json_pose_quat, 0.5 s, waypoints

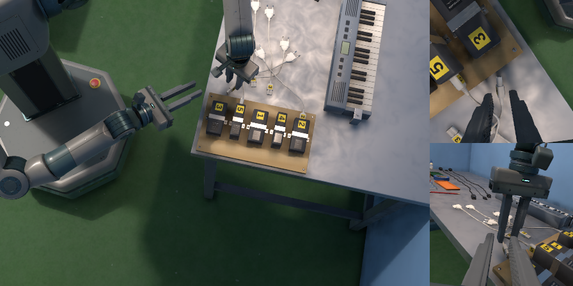R 388 452 913, -9 97 -22, 99 10 4, 24. L 398 587 846, 0 0 -100, -93 -38 0, 26. Camera 965 172 2430, -25 16 -95, 47 88 2
{"right": {"position": [0.388, 0.452, 0.913], "rotation": [0.451, -0.516, -0.588, -0.429], "gripper": 0.024}, "left": {"position": [0.398, 0.587, 0.846], "rotation": [0.002, 0.830, -0.557, -0.001], "gripper": 0.026}}

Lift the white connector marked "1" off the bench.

{"left": {"position": [0.399, 0.585, 0.814], "rotation": [-0.001, 0.820, -0.573, -0.002]}}
